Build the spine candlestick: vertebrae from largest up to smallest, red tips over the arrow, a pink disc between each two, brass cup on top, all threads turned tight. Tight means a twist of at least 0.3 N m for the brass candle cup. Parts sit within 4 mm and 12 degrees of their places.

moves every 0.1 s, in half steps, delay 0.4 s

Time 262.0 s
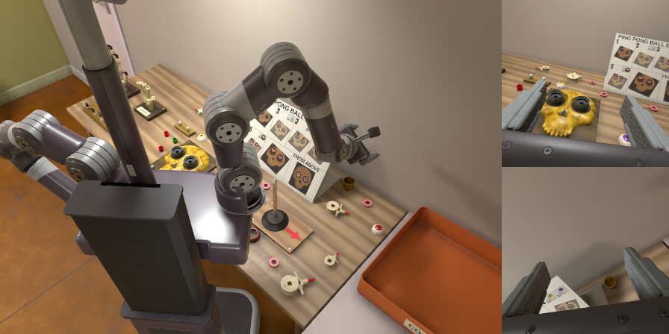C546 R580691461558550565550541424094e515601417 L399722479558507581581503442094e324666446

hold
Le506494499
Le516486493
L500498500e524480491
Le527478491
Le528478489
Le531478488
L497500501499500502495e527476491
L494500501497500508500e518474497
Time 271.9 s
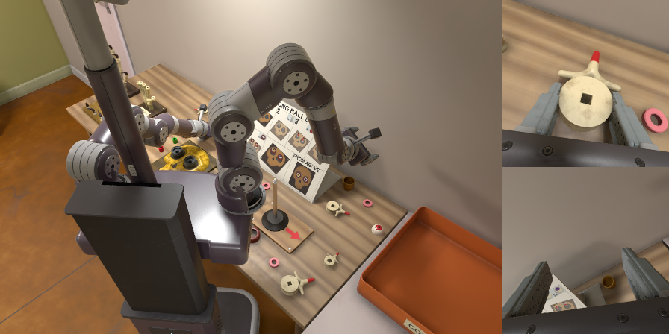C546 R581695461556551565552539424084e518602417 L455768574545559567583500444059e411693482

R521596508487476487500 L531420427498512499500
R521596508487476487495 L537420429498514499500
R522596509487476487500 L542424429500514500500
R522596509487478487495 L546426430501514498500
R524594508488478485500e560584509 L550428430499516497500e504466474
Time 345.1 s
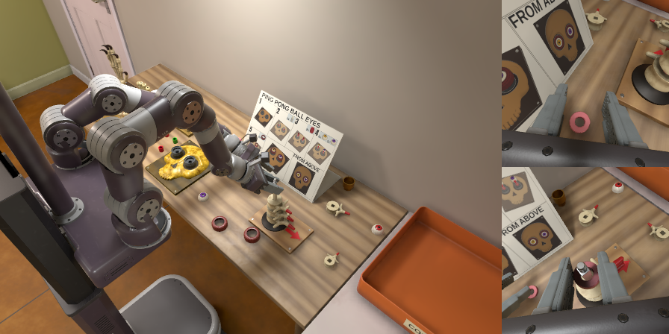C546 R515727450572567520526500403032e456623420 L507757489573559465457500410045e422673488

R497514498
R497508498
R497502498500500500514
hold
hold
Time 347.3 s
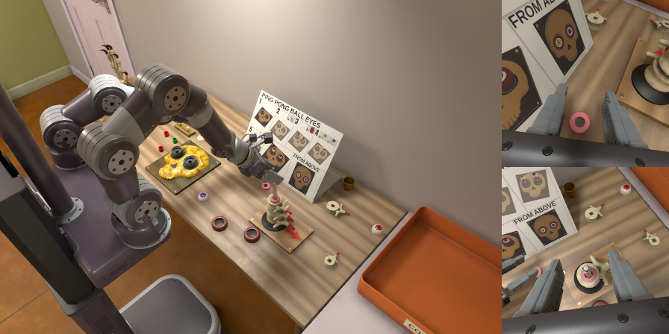C546 R515709450560577523544493410057e452606411 L506757489573559465457500410045e422673488

R538524488499464506500
R529536483500464507500
R522554480501466510500
R518562478503466511500
R514566473505466510500
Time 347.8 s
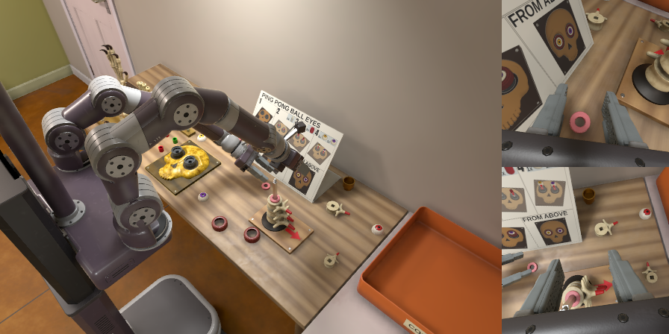C546 R532706452544582536571492430057e460613406 L506758489573559465457500410045e422673487

R512568470508466510500
R510564469512466507500
R513562468514466504500
R514560466515468502500
R518556464519470500500
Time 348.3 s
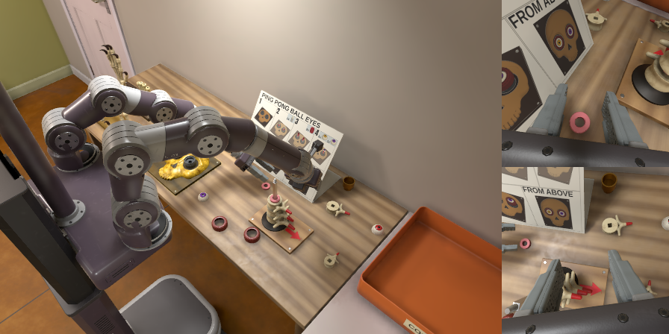C546 R539721446522585548590500457057e473630402 L507757489573559465457500410045e422673487

R520554463523472498500
R522552464523474493500
R519546465522478490500
R517540468520482491500
R512528477516488493500
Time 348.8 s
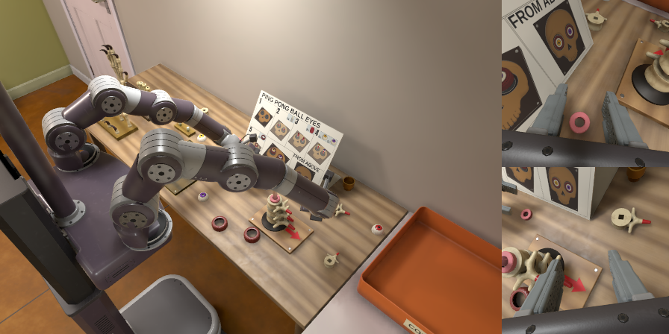C546 R543739437501579562599508489057e488651394 L507757489573559465457500410045e422673487

R505516484510494495500
R501506491505498496500
hold
R497498501
hold
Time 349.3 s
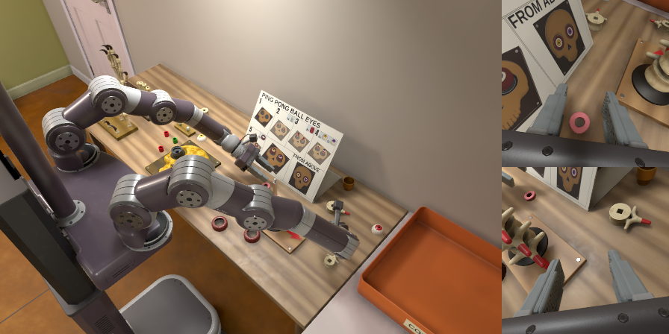C546 R549751428491566575599502510057e497674386 L507757489573559465457500410045e422673488

hold
L494510499
L491524499
L490538501
L490546501
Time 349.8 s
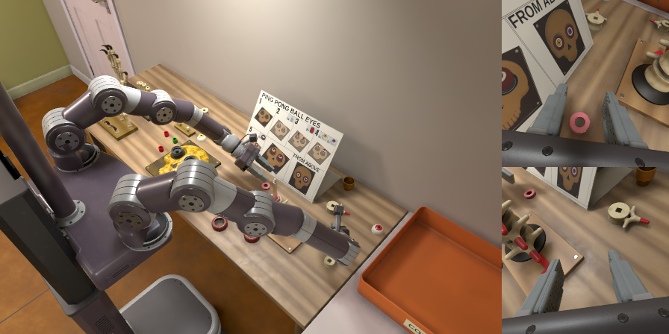C546 R549752427491564576599500511057e497676384 L507757489573559465457500410045e422673488

L492544502
L493538500
L496528500
L498518499
hold
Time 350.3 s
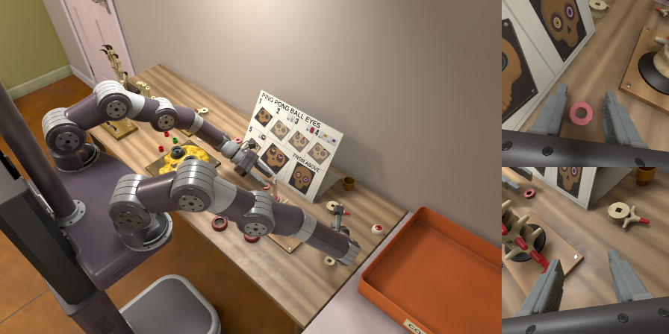C546 R549752427491565576599500511057e497676384 L505767489573559465457500410045e421680488

L498502499
hold
hold
L498500499
L498498499500500500495
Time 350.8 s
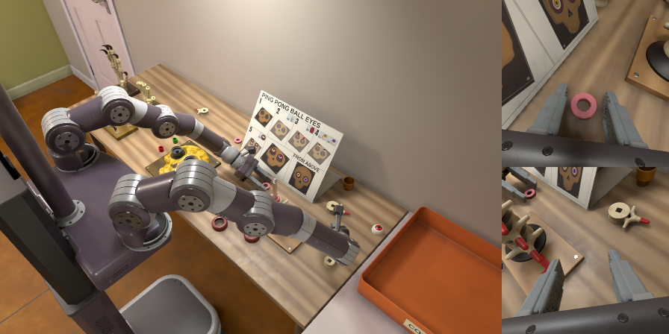C546 R549752427491565576599500511057e497676384 L505772489573558465457500410045e421687488

hold
L498498499500500500495
hold
L497498498500500500495
hold
L498498499500500500495
hold
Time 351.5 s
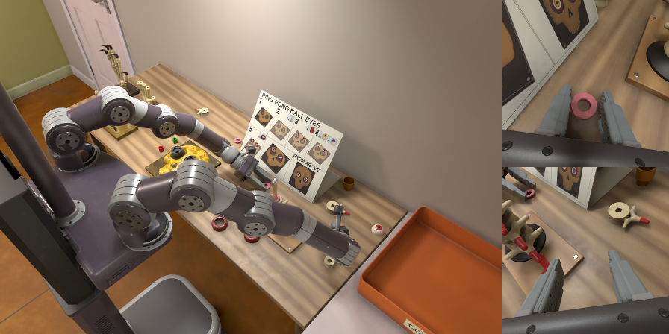C546 R549752427491565576599500511057e497676384 L505772489573559465457500410036e421687488

L497496501
R494498501 L497484501
R494498501501500498500 L497466498
L495446490
L495434478500502500500
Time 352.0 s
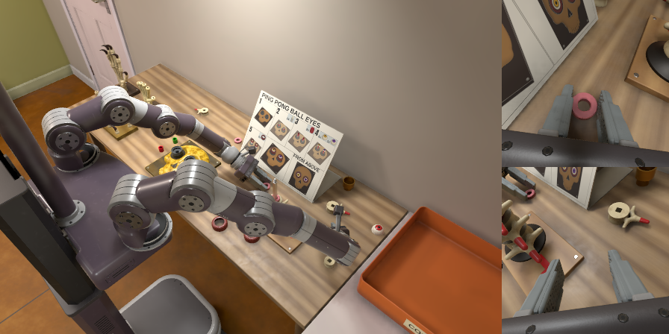C546 R549752427491565576599500511057e497676384 L505772489573559465457500410032e421687488

L492428453500504500500
L488428432500506500500
L487428419500508500500
L486428416498508499500
L485430415498508499500
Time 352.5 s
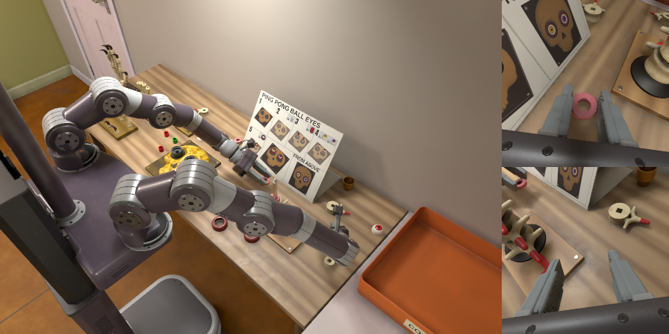C546 R549752427492564576599500511057e497676384 L504760485573559465457500410032e421676487

L486430413497508501500
L486430413499508502500
L486430413500508500500
L484430412498508499500
L484430412498508499500
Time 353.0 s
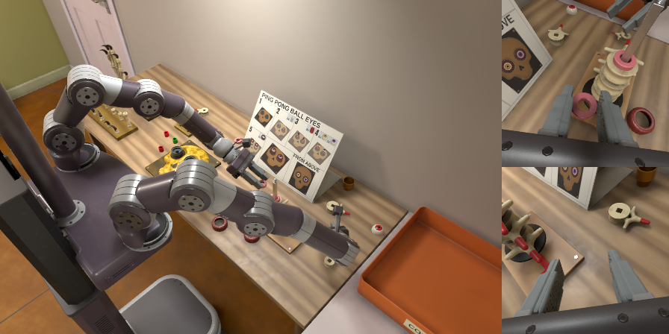C546 R549752427492564576599500511057e497676384 L501742464571559462452501412032e419655475

L484430412500508500500
L485432415499508502500
L485438422497508501500
L488444432498506499500
L489458449500504500500
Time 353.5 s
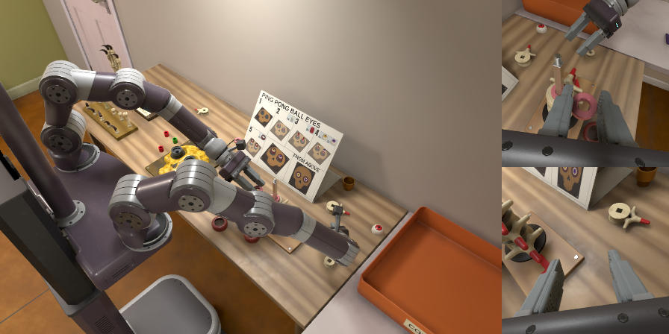C546 R549752427492564576599500511057e497676385 L497724441569559457447501415032e413639462

L492472467500504500500
L496484483
R497498501
hold
hold
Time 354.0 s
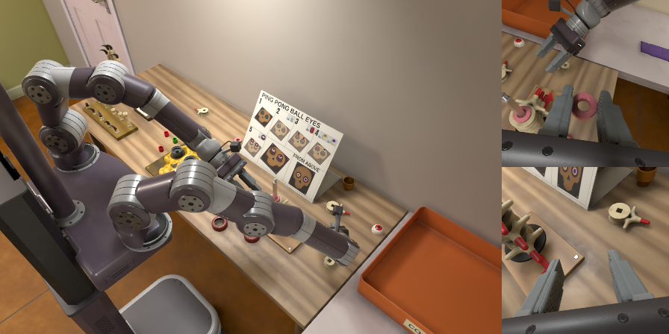C546 R549752427492564576599500511057e497676385 L494710424567559454443500418032e407627453

L496498500
hold
R496496500
L497498501
R496496500
hold
